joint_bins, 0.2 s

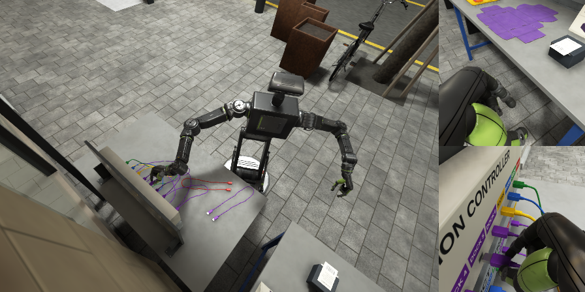R joints 71 59 -64 66 27 -96 136, 545 -634 208, 45 -33 -83, -57 -82 3, 3, tips 16 35 124, 16 61 126, 7 45 62, -10 43 55, -22 42 50. L joints -43 59 48 122 60 -53 64, 398 458 180, 40 -44 -81, -74 -67 0, 18, tips 15 -24 124, 15 -70 125, 7 -43 74, -10 -41 66, -21 -39 59. Torso joints 456. Base. Camera 985 -266 1310, -57 -3 -82, -15 99 8

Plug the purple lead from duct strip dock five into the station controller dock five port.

129 126 127 125 126 129 127 2 128 128 128 128 128 128 128 128 128 128 128 128 128 128 128 128 128 128 128 128 128 128 47 128 128 128 128 128 128 128 128 128 128 128 128 128 128 128 128 128 128 128
